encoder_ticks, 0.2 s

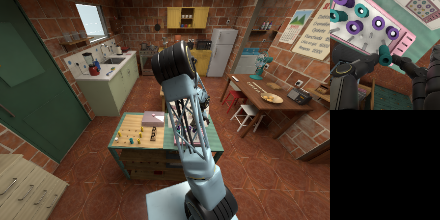R joints -17 35 -52 121 38 39 17, 556 -253 1053, 2 -9 -100, 24 -97 9, 22, tips 0 -23 175, 30 106 171, 0 22 177, -30 95 176. Torso joints 605. Base. Head -15 41. Camera 21 180 1766, 73 -20 -65, -27 -96 0
1856,2441,1460,3426,2476,2487,2245,22,0,-23,175,30,106,171,0,22,177,-30,95,176,605,0,0,2048,1873,2510

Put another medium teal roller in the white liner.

1873,2456,1474,3427,2491,2471,2241,7,0,-8,170,30,108,171,0,-1,169,-30,95,176,605,0,0,2048,1873,2510
